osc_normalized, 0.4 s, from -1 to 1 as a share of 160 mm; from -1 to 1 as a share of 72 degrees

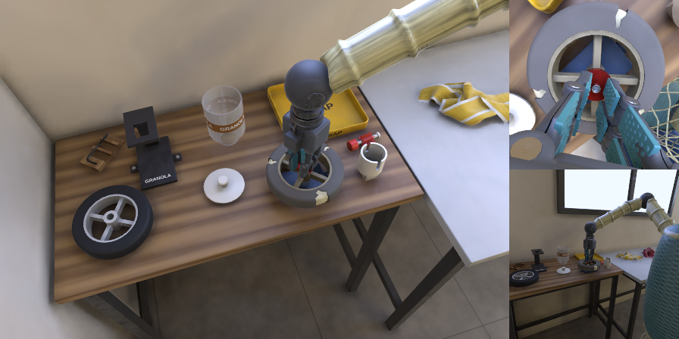R 653 -217 899, -1 1 -100, -100 -2 0, 18. Camera 349 189 1612, 43 -37 -82, -71 -70 -6

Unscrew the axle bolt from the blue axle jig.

[0.008, -0.003, -0.001, 0.001, 0.001, -0.114, 1.00]
